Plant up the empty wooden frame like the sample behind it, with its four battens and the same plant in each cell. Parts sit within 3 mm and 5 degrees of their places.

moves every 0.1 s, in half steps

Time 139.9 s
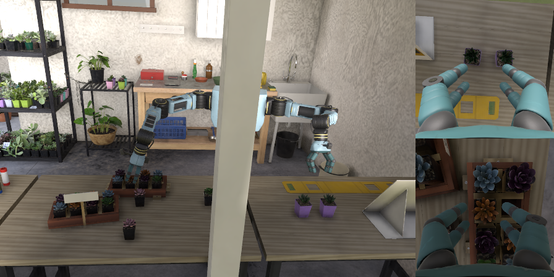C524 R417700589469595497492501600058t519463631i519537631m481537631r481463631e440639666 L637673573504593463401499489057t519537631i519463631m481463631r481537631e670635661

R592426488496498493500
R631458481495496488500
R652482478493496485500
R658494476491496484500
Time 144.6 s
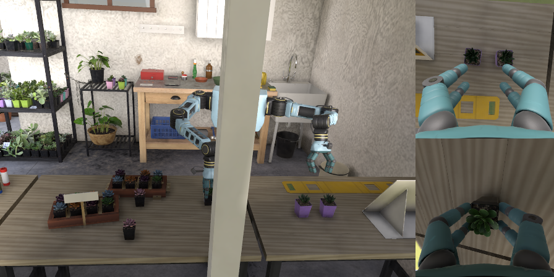C524 R511713573502597477487523597043t519471631i519530631m481529631r481471631e467646648 L637673573504593463401499489057t519537631i519463631m481463631r481537631e670635661

R500454503
R498416501
R494386505
R471370512
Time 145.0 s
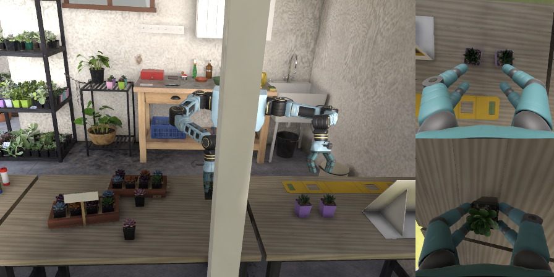C524 R511701573502597477487523596043t519471631i519530631m481529631r481471631e465641648 L637673573504593463401499489057t519537631i519463631m481463631r481537631e670635661

R443376522
R402412536
R369454546502502499500
R347484554
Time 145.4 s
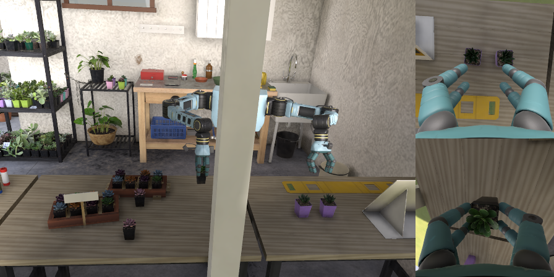C524 R501685576502597476487524596043t519471631i519530631m481529631r481471631e454634655 L637674573503593463401499489057t519537631i519463631m481463631r481537631e670635661

R339498558
R339500558501502502500e415498588
R339500558501502502500
R341500557
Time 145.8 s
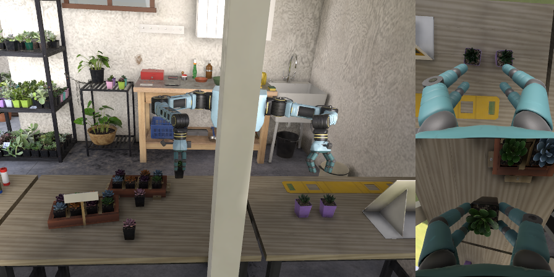C524 R471684587502597477489524597043t519471631i519530631m481529631r481471631e438634670 L637673573504593463401499489057t519537631i519463631m481463631r481537631e670636661

R341500557501502502500
R341500557501504502500
R341500557
R342500558
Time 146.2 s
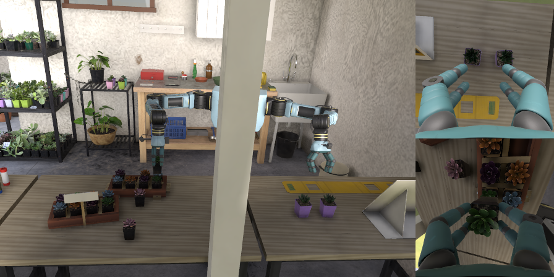C524 R447684595502597477490523597043t519471631i519530631m481529631r481471631e429636684 L637673573504593463401499489057t519537631i519463631m481463631r481537631e669636661

R348504556
R364526550501502502500
R386548542
R425560529
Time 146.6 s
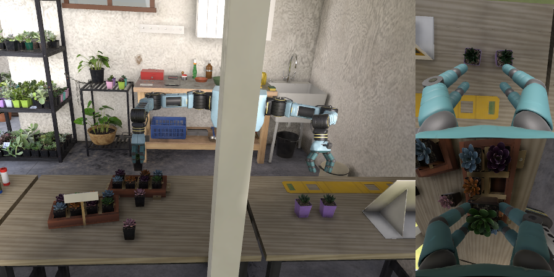C524 R419688604502597477491523597043t519471631i519530631m481529631r481471631e426637693 L637673573504593463401499489057t519537631i519463631m481463631r481537631e669636661

R457556518
R484536509
hold
hold
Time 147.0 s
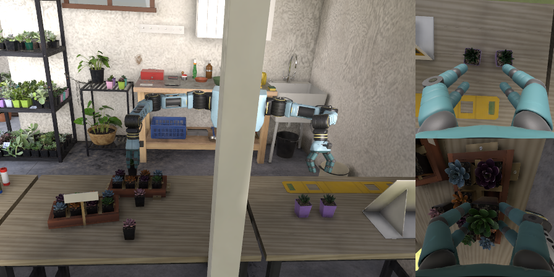C524 R414696606501597478491522597043t519471631i519530631m481529631r481471631e426639694 L637673573504593463401499489057t519537631i519463631m481463631r481537631e669636661

hold
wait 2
R503498500
R506498500
hold
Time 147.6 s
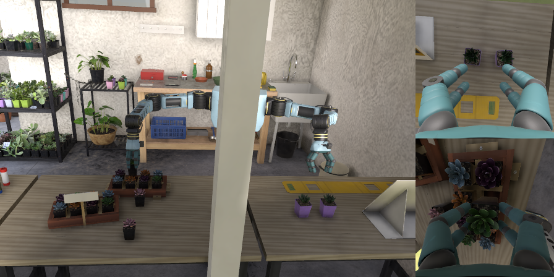C524 R414696606501597478491522597043t519471631i519530631m481529631r481471631e426639694 L637673573504593463401499489057t519537631i519463631m481463631r481537631e669636661

hold
hold
hold
R497514500497500500500
R494532500497502500500e500500494
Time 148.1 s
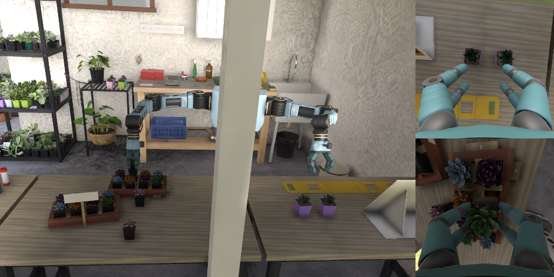C524 R414696606501597477491523597043t519471631i519530631m481529631r481471631e426639694 L637673573504593463401499489057t519537631i519463631m481463631r481537631e669636661

R496550501
R497558503
R500552503
R500542503
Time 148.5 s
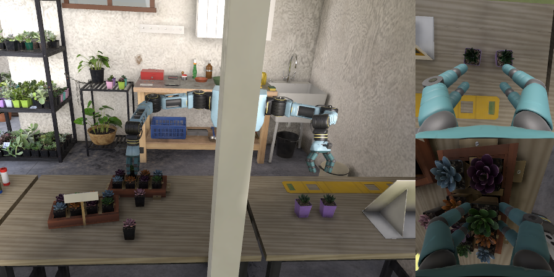C524 R413706606501597477492523597043t519471631i519530631m481529631r481471631e426640693 L637673573504593463401499489057t519537631i519463631m481463631r481537631e669635661

R501528504
R503522503
R501512502
R501506502
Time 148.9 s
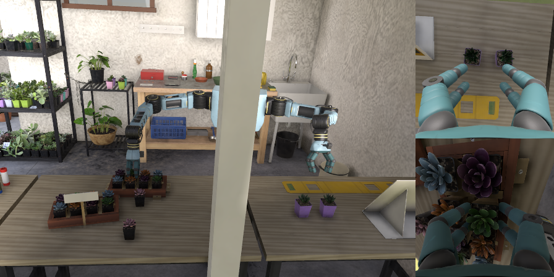C524 R413710606501597477492523597043t519471631i519530631m481529631r481471631e426641693 L637673573504593463401499489057t519537631i519463631m481463631r481537631e669635661

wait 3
Rt500505499i500492499m500493499r500507499
Rt500501500i500501500m500501500r500501500
Rt500498500i500502500m500502500r500498500
Rt500497500i500502500m500502500r500497500
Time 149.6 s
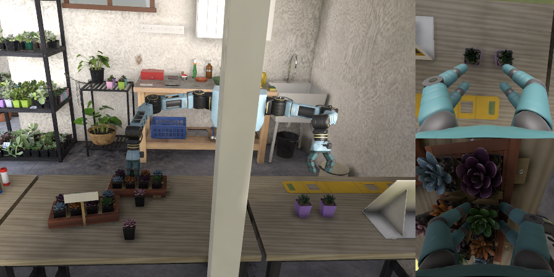C524 R413710606501597477492523597046t519470631i519532631m481531631r481470631e426641693 L637673573504593463401499489057t519537631i519463631m481463631r481537631e669635661

Rr500498500
hold
Rm500501500r500499500
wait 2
R501480502
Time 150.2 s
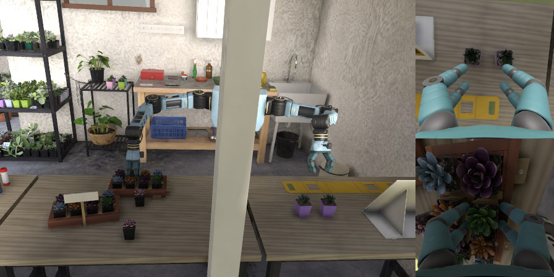C524 R413710606501597477492523597049t519468631i519533631m481532631r481468631e426641693 L637673573504593463401499489057t519537631i519463631m481463631r481537631e669635661

R501458502
R503422500
R504394499501498502500t500498500i500502500m500502500r500498500
R513376491506496513500
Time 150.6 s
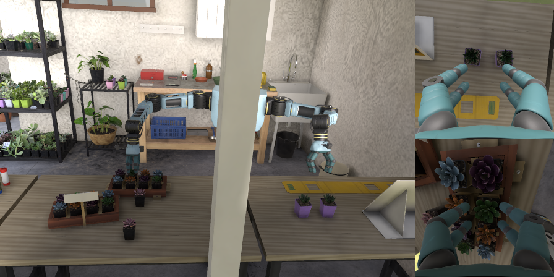C524 R414700606501597476492524597050t519467631i519533631m481533631r481468631e426639694 L637673573504593463401499489057t519537631i519463631m481463631r481537631e669635661

R526376481513492528500t500497500i500503500m500504500r500496500
R539388469520486548500m500503500
R547404463525482560500t500497500i500503500m500503500r500497500
R544422465523484554500
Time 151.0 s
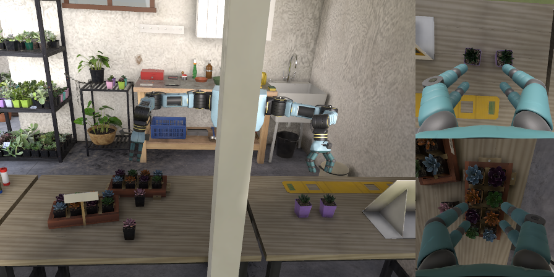C524 R418681602480597485481511598055t519464631i519535631m481536631r481464631e428634686 L637673573504593463401499489057t519537631i519463631m481463631r481537631e669635661

R533442474517490541500
R520466486509494523500
hold
R501496502
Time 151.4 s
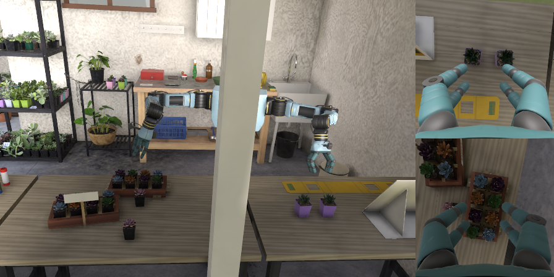C524 R422673598463593491475500597058t519463631i519537631m481537631r481464631e432631679 L637673573504593463401499489057t519537631i519463631m481463631r481537631e669635661

R500498503500500500500
hold
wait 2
R500500503
R500502503
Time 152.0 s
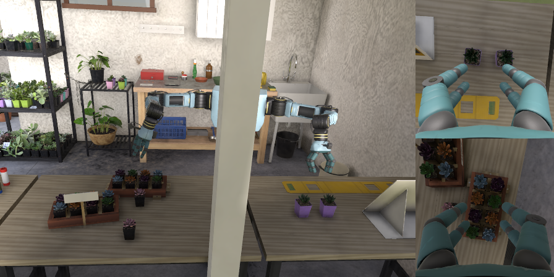C524 R422673598463593491475500597058t519463631i519537631m481537631r481464631e432631679 L637673573504593463401499489057t519537631i519463631m481463631r481537631e669635661

hold
R500500503
hold
hold
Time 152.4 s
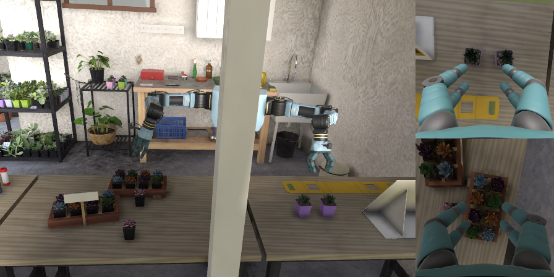C524 R422673598463593491475500597058t519463631i519537631m481537631r481464631e432631679 L637673573504593463401499489057t519537631i519463631m481463631r481537631e669635661

hold
hold
hold
hold
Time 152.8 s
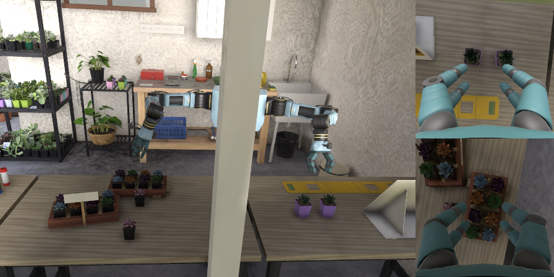C524 R422673598463593491475500597058t519463631i519537631m481537631r481464631e432631679 L637673573504593463401499489057t519537631i519463631m481463631r481537631e669635661

done
